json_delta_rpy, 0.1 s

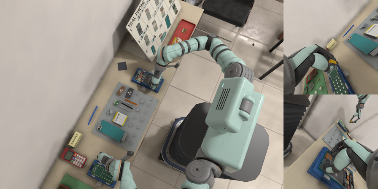R 427 -118 14, 0 11 -99, 5 99 11, 17, tips 13 19 90, 14 60 91, 5 37 62. L 473 338 120, 0 0 -100, -100 1 0, 5, tips 12 -30 105, 20 -48 105, 5 -48 105. Base. Camera 309 306 1257, 13 -26 -96, -91 -42 0

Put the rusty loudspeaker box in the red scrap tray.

{"right": {"grip": 0.15, "thumb": {"thumb_x": 0.3, "thumb_y": 2.6, "thumb_z": -0.1}, "index": {"index_x": 0.6, "index_y": -2.6, "index_z": 0.0}}, "left": {"grip": 0.00}}
